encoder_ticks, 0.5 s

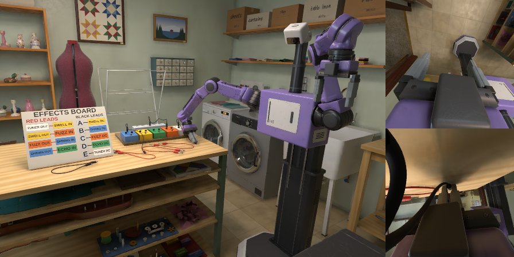R joints 122 51 -36 72 61 -104 44, 309 -543 880, -2 75 -67, -100 -3 0, 11. L joints 170 -20 -47 93 59 -115 -6, 383 395 1303, 0 0 -100, 0 -100 0, 94. Torso joints 774. Base. Camera 1180 857 1413, -50 -82 -26, -86 51 3
3435,2624,1641,2862,2743,861,2550,11,3979,1822,1517,3108,2723,737,1975,94,774,0,0,2048

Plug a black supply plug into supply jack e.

3573,2522,1500,2952,2769,880,2566,6,3979,1821,1517,3108,2724,737,1976,94,774,0,0,2048
